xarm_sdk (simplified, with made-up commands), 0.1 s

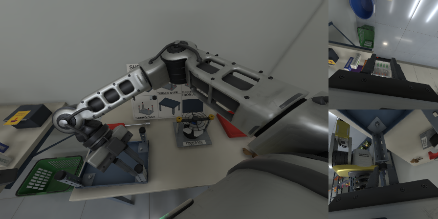R 243 -7 149, -55 -44 -71, 62 -79 0, 23. L 322 341 174, 16 39 -91, -93 37 0, 42. Base. Head -26 46. Camera 113 -35 498, 63 -30 -72, -44 -90 0
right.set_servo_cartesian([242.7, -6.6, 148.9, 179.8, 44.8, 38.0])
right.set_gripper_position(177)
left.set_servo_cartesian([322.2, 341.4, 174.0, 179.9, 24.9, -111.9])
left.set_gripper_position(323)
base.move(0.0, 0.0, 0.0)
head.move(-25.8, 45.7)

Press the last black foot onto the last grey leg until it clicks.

right.set_servo_cartesian([242.7, -6.6, 145.9, 179.9, 44.8, 38.0])
right.set_gripper_position(99)
left.set_servo_cartesian([322.3, 341.3, 173.9, 180.0, 25.0, -111.8])
head.move(-25.9, 45.6)
